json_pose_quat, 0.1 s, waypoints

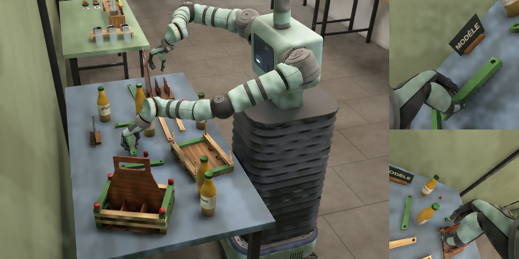R 469 -255 242, 0 0 -100, 69 -72 0, 33, tips 13 16 104, 18 62 105, 3 62 105. L 646 -1 33, 0 -1 -100, -100 4 0, 15, tips 14 -22 105, 19 -50 106, 3 -50 105. Base. Camera 802 1418 1019, -24 -81 -54, -96 29 -1
{"right": {"position": [0.469, -0.255, 0.242], "rotation": [0.001, -0.928, -0.373, 0.000], "gripper": 0.033, "thumb": [0.013, 0.016, 0.104], "index": [0.018, 0.062, 0.105], "middle": [0.003, 0.062, 0.105]}, "left": {"position": [0.646, -0.001, 0.033], "rotation": [0.001, 0.693, -0.721, 0.002], "gripper": 0.015, "thumb": [0.014, -0.022, 0.105], "index": [0.019, -0.050, 0.106], "middle": [0.003, -0.050, 0.105]}, "base": [0.000, 0.000, 0.000]}

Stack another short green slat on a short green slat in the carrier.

{"right": {"position": [0.469, -0.255, 0.243], "rotation": [0.000, -0.928, -0.373, 0.000], "gripper": 0.034}, "left": {"position": [0.639, 0.005, 0.086], "rotation": [-0.002, 0.696, -0.718, 0.002], "gripper": 0.000, "thumb": [0.016, -0.039, 0.100], "index": [0.018, -0.040, 0.102], "middle": [0.004, -0.044, 0.103]}}
